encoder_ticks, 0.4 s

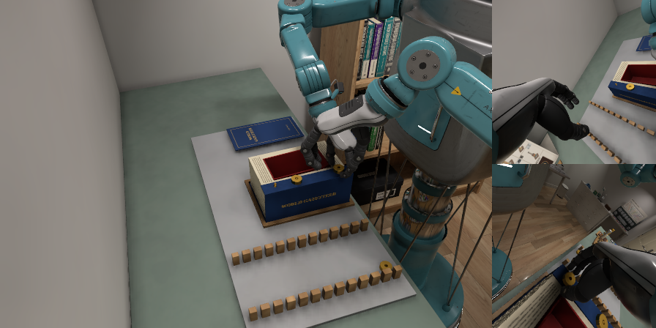R joints 90 19 -99 101 99 -47 -28, 369 55 131, 0 -1 -100, -22 98 0, 35, tips 15 22 124, 24 72 125, 7 72 125. L joints 82 57 -54 115 76 -83 28, 482 229 311, 0 0 -100, -90 43 0, 46, tips 15 -16 124, 24 -77 125, 7 -77 125. Torso joints 359. Base. Camera 756 698 748, -18 -75 -64, -96 28 -5
3068,2262,921,3192,3180,1517,1733,35,15,22,124,24,72,125,7,72,125,2978,2699,1439,3359,2913,1101,2369,46,15,-16,124,24,-77,125,7,-77,125,359,0,0,2048

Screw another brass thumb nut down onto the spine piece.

3018,2122,1000,2936,3383,1188,1153,35,15,22,124,24,72,125,7,71,125,2978,2699,1439,3359,2914,1101,2369,46,15,-17,124,24,-77,125,7,-77,125,359,0,0,2048
